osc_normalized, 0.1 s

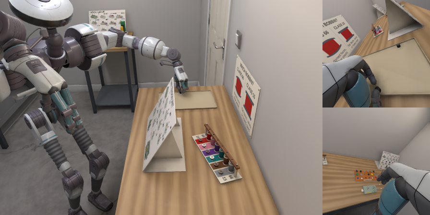R 637 -292 1269, 0 0 -100, 100 0 0, 119, tips 21 -14 152, 30 130 154, 6 130 155. L 344 680 816, 6 -2 -100, -92 39 -6, 6, tips 24 -39 133, 26 -77 136, 9 -54 92. Base. Camera 1231 -547 1643, -56 64 -53, 77 64 -4

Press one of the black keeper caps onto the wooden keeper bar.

[0.000, 0.000, 0.000, 0.000, 0.000, 0.000, -1.00, 0.000, 0.000, 0.000, 0.000, 0.000, 0.000, 0.000, 0.000, 0.000, 0.000, -0.001, -0.007, 0.000, 0.000, 0.000, 0.89, 0.000, 0.000, 0.000, 0.000, 0.000, 0.000, 0.000, 0.000, 0.000, 0.000, 0.000, 0.000]
